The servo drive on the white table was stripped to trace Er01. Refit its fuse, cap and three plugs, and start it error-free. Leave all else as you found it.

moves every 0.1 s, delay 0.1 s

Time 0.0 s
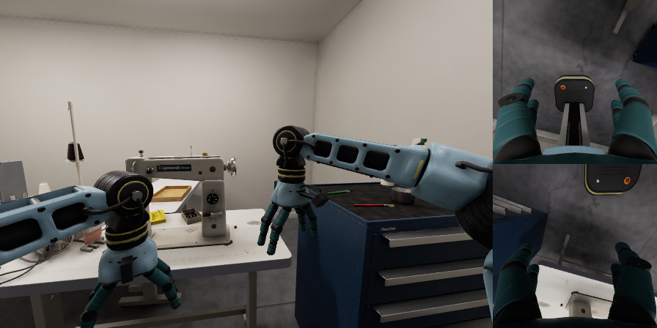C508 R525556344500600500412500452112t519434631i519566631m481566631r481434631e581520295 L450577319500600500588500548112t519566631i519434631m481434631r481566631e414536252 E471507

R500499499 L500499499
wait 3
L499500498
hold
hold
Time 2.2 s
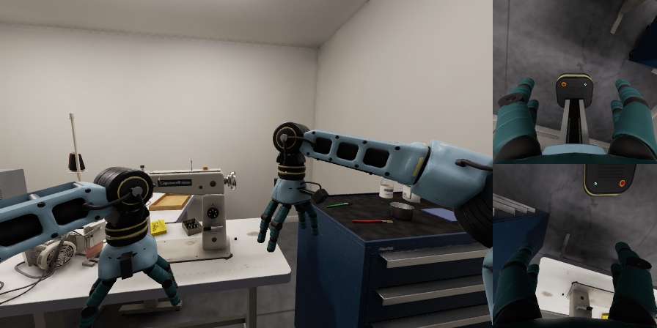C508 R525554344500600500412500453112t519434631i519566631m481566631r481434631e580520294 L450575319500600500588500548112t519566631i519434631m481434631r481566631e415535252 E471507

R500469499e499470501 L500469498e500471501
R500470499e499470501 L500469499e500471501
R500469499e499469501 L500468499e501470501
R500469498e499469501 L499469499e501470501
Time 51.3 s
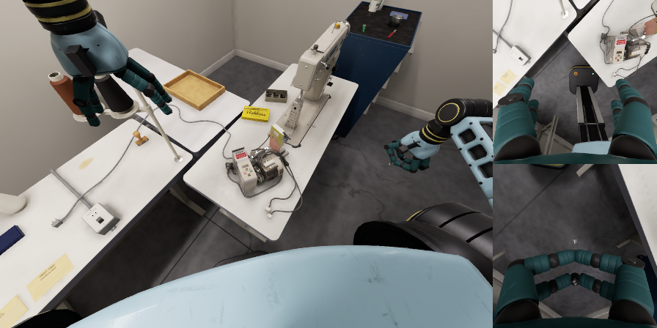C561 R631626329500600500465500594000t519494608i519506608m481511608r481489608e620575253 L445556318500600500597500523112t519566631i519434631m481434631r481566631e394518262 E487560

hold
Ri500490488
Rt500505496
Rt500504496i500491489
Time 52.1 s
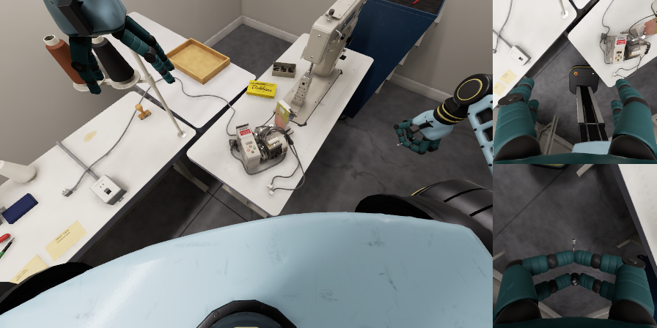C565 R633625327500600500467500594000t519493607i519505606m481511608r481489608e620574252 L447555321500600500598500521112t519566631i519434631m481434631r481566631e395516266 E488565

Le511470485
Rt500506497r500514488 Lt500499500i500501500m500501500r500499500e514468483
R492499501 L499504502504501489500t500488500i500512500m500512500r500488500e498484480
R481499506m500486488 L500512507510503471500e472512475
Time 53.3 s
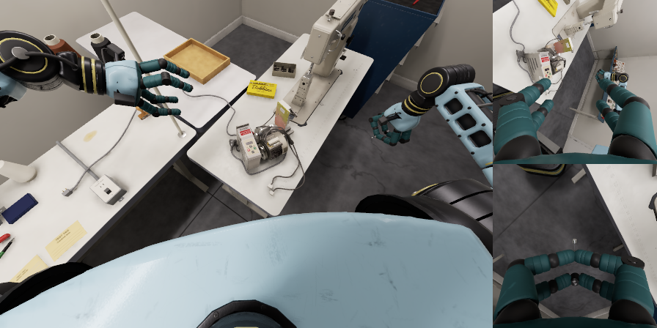C565 R613625335501600500467500595000t519494608i519506608m481511608r481489608e621571258 L462575329579551535553415503068t519542631i519458632m481458632r481542631e377536246 E488565

R462499514 L555552496514481490500t500501500i500499500m500499500r500501500e517496541
R462499514 L556550493512483499500t500506500i500493500m500493500r500507500e535473562
R463499514 L555550490511484508500e554465576
R464499514 L552552489509485517500e567474579
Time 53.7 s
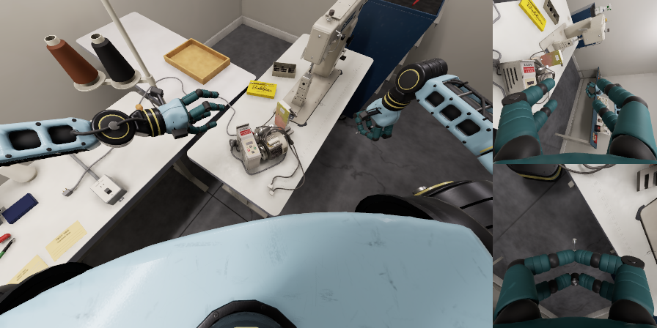C565 R601625340501600500468500595000t519494608i519506608m481511608r481489608e621566265 L480591330575535556542409499062t519540631i519462631m481462631r481538631e380540256 E488565

R464499514 L550555487509485526500e580489578
R462499514 L549556485507486533500e593500572
R460499514500500501500 L549558481505486540500e612503565
R460498514 L547558479503485546500e631507551
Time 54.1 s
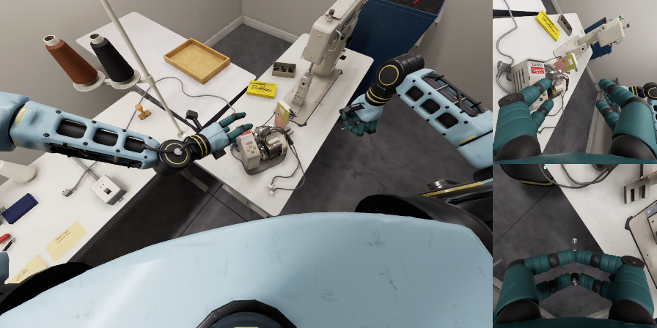C565 R590625344501600500468500595000t519494608i519506608m481511608r481489608e618568272 L494607327555545570563423500068t519542631i519458631m481458631r481542631e401534279 E488565

R460498515 L543555478500482552500e635518534
R461499514 L537552479497478556500e623545517
R461499514 L530553480494477552500e599569502
R460498514501501500500 L522558481492479544500e574585490
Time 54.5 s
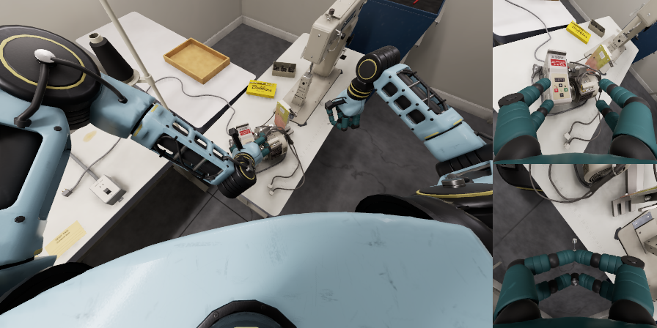C565 R578624349500600499468501595000t519494608i519506608m481511608r481489608e611576279 L505625324511562578593465515068t519542631i519458631m481458631r481542631e438538293 E488565

R467498511 L514551483492484531500e552576484
R478498507 L507534487e531551486
L504516491497496508500
hold
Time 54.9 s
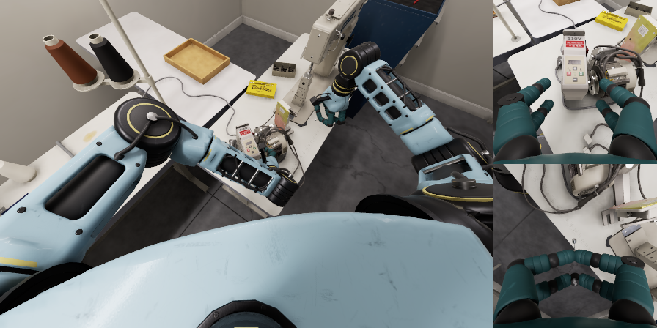C565 R569624352500600500469500595000t519494608i519506608m481511608r481489608e604581285 L509639320477566572595499532068t519542631i519458631m481458631r481542631e458561290 E488565

hold
hold
Rt500507495i500487488
hold
hold
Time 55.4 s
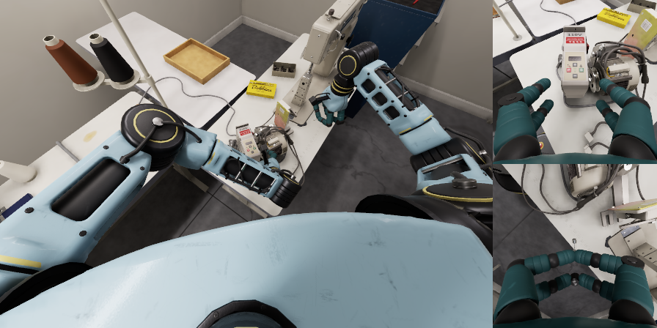C565 R568624353500600500469500595000t519494608i519506608m481511608r481489608e604581286 L510640319476566571595500532068t519542631i519458631m481458631r481542631e459563289 E488565

R499499498
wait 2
L499501500
L497507506500499500500e497510498
L495513513e494518497
L493518517e491525495
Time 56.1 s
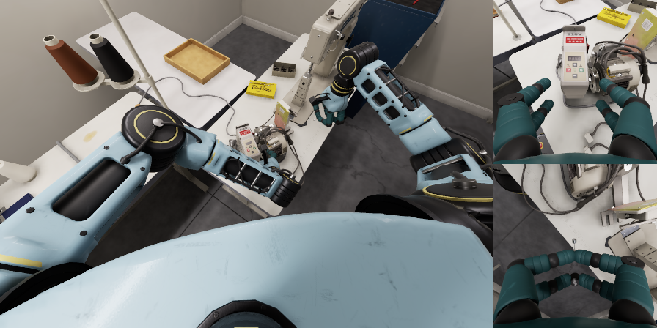C565 R568624353500600500469500595000t519494608i519506608m481511608r481489608e604581286 L509641320476566571595500532068t519542631i519458631m481458631r481542631e459564289 E488565

L493519519e490527494
L492519519e490525494
L492518518501500500500e491524493
L492518518e492524492
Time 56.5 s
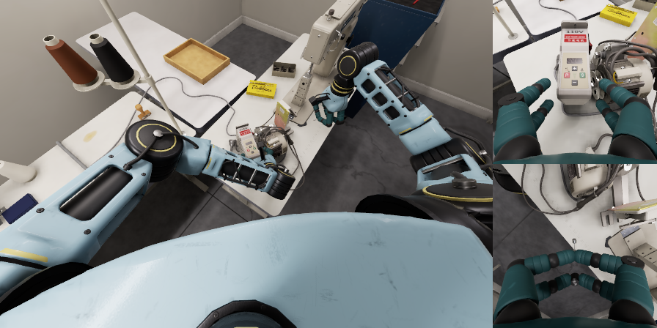C565 R568624353500600500469500595000t519494608i519506608m481511608r481489608e604581286 L508647326475566571594500533068t519542631i519458631m481458631r481542631e456571288 E488565

L493516517e493522491
L494512512e495516493
Le497509496
hold
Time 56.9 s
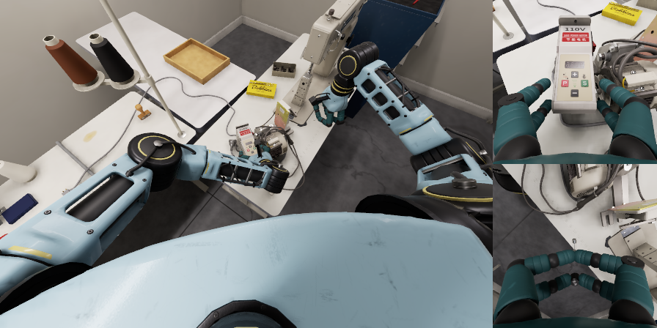C565 R568624353500600500469500595000t519494608i519506608m481511608r481489608e604581286 L506652331474566571594501534068t519542631i519458631m481458631r481542631e454578285 E488565

L499500500
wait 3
Lt500495500i500504500m500504500r500495500
Rt500507494i500487486m500486489r500514489
Lt500495500i500504500m500505500
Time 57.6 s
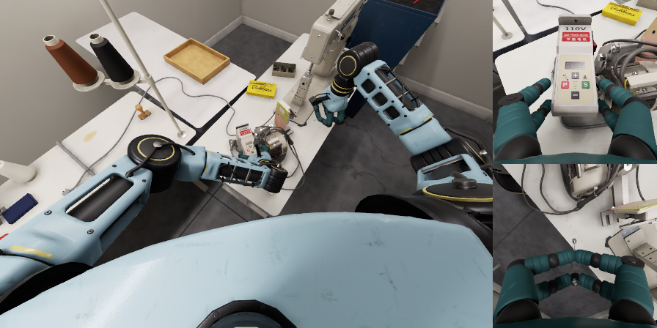C565 R568624353500600500469500595000t519494608i519506608m481511608r481489608e604581286 L505653332475566571594500533065t519540631i519459631m481460631r481540631e453578285 E488565

Lt500495500i500504500m500505500r500495500
Lt500495500i500505500m500505500r500495500
Lt500495500i500505500m500505500r500495500
Lt500495500i500505500m500505500r500495500
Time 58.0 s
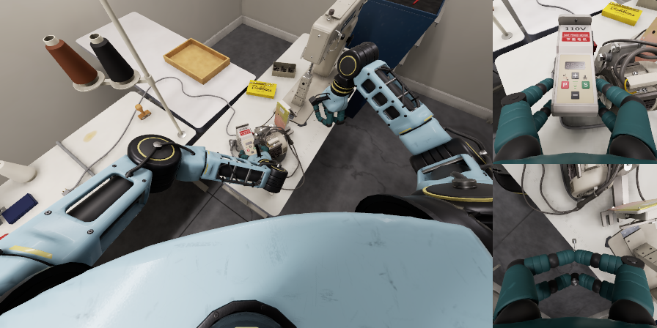C565 R568624353500600500469500595000t519494608i519506608m481511608r481489608e604581286 L505653332475566571594500533054t519534631i519464631m481465631r481535631e453578285 E488565

Lt500501500i500501500m500500499r500500499
Lt500492499i500513498m500513498r500487498
Lt500483496i500526493m500527493r500474493
Lt500475493i500536488m500536488r500464488
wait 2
R477497496501501495500 L495497497
R455494494501502490500e478503523 L491494496
R435491492501502485500e467499536 L487492494501500499500
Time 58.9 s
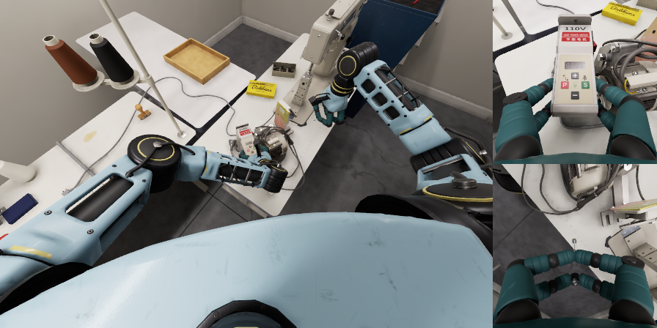C565 R568625352501600500469500595000t519494608i519506608m481511608r481489608e603582286 L505653332475566571594500533049t519532631i519467631m481467631r481532631e453578285 E488565

R428489492502503483500e461492543 L484490493501500498500
R426489491502503482500e454487546 L483490490502500496500
R426489491502503482500e447482546 L483488488503500494500
R427489490502503483500e439479545 L483488485504501491500
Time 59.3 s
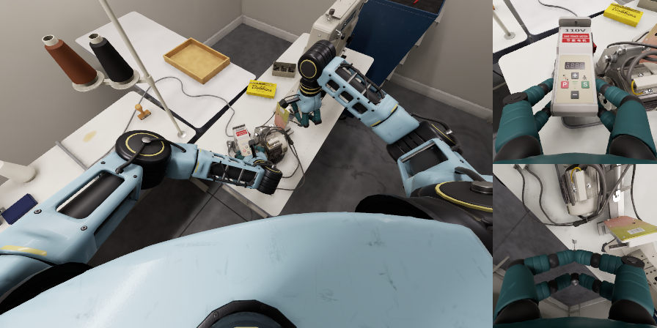C565 R548622350517598501473504596000t519494608i519506608m481511608r481489608e593581297 L501651330477566571595498532049t518532631i519467631m481467631r481532631e447577286 E488565

R428490490502503483500e433475541 L483489483505501489500
R431495491502502484500e431474534 L482491482506502487500
R436502491502502485500e430476526 L482492481507502486500
R446513492502502489500e439481516 L482493480507502485500
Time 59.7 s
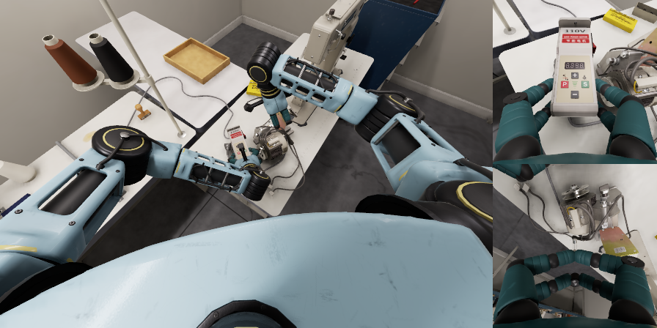C565 R526620348535594501477508597000t519494608i519506608m481511608r481489608e573574310 L497648326485566573594486531049t518531631i519467631m481467631r481532631e438575287 E488565

R457522492502501492500e449486509 L482493479507502484500
R470529493e463491504 L483494479506502484500
R479533494501500498500e471496501 L484495480506502485500
R485534495e478503498 L485496483506502487500
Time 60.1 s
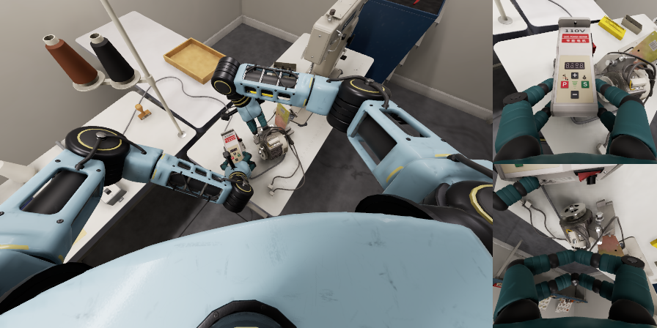C565 R512625346546589502479509597000t519494608i519506608m481511608r481489608e557569314 L492647320498563577591469527049t518531631i519467631m481467631r481532631e427574286 E488565

R488535496e482509495 L487499485505502489500
R489535496e482513494 L491501489504501492500
R490533496e483513493 L495504493
R493524496
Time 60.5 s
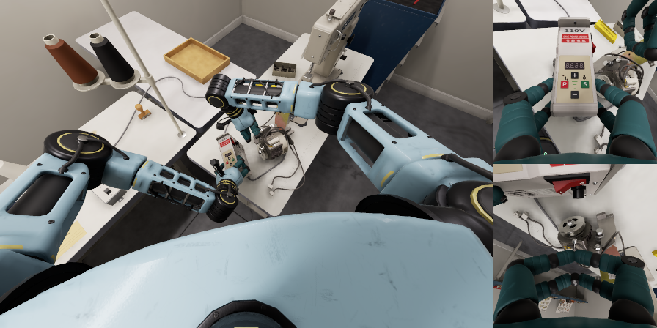C565 R507636345547588502480509597000t519494608i519506608m481511608r481489608e550570314 L488647316508560580587456524049t518531631i519467631m481467631r481531631e420574284 E488565

R496514497 L500501497503500500500
hold
hold
L501497498503500500500
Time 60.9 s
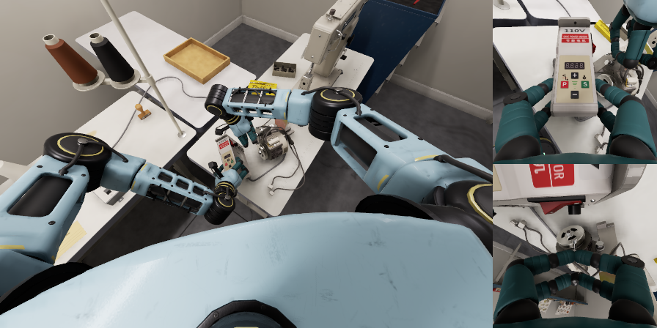C565 R505642344547588502479509597000t519494608i519506608m481511608r481489608e547573312 L487648315509559580586455524049t518531631i519467631m481467631r481531631e419575283 E488565

hold
hold
hold
hold
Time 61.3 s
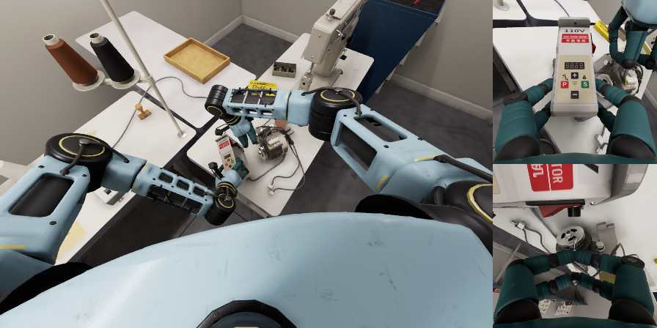C565 R505643344546589502479509597000t519494608i519506608m481511608r481489608e547573312 L487648315509558581586455523049t518531631i519467631m481467631r481531631e419575283 E488565

R501499498
L501497499
hold
R501499498
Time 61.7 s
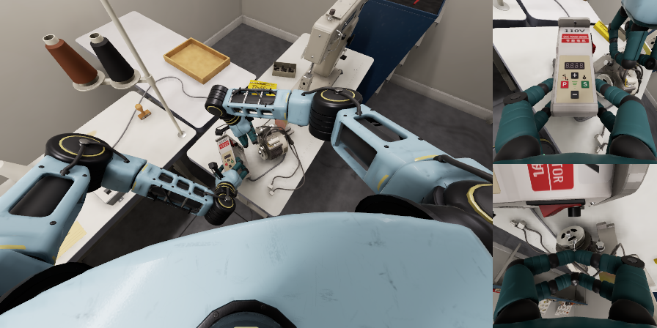C565 R505643344546589502479509597000t519494608i519506608m481511608r481489608e547573312 L487648315509558581586455524049t518531631i519467631m481467631r481531631e419575283 E488565

hold
hold
hold
hold
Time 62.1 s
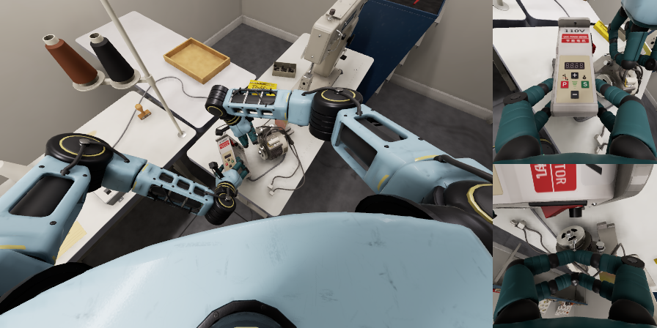C565 R506643344546589502479509597000t519494608i519506608m481511608r481489608e547573312 L488648315509558581586455524049t518531631i519467631m481467631r481531631e420575283 E488565

hold
hold
R497502499500499501500
R494504499499499501500
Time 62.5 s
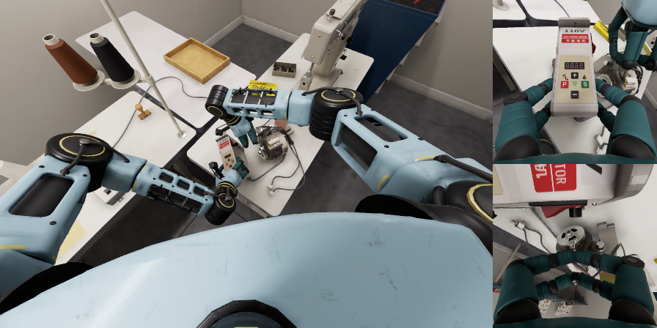C565 R506643344546589502479509597000t519494608i519506608m481511608r481489608e547573312 L488648315509558581586455524049t518531631i519467631m481467631r481531631e420575283 E488565

R492506498499498501500
R491505498499498501500
R492505497t500506495
R493503497
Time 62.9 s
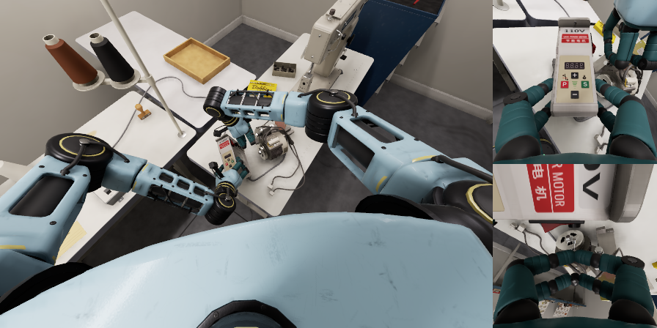C565 R503644344545589502477510597000t519494608i519506608m481511608r481489608e545574311 L488648315509558581586455524049t518531631i519467631m481467631r481531631e420575283 E488565

hold
hold
hold
hold
hold
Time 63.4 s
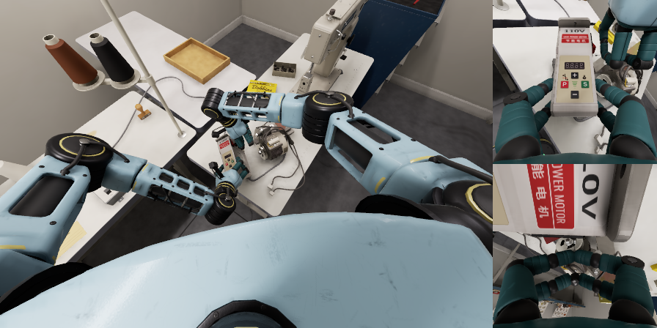C565 R502645344545589502477510597000t519494608i519506608m481511608r481489608e543574311 L488648315509558581586455524049t518531631i519467631m481467631r481531631e420575283 E488565

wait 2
R499499498501500496500
R498500498502500492500
R498499498503500492500
R498499498
hold
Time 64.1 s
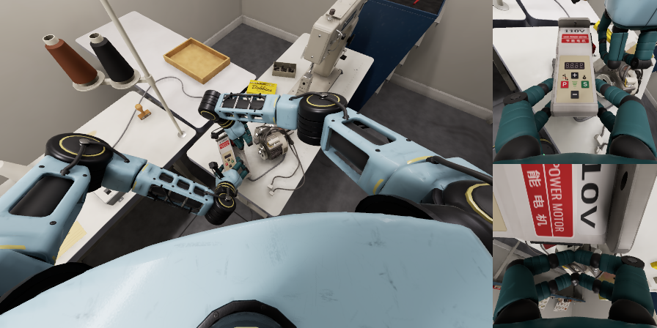C565 R501645344550587503477510597000t519494608i519506608m481511608r481489608e539574310 L488648315509558581586455524049t518531631i519467631m481467631r481531631e419575283 E488565

hold
R501499498
hold
hold
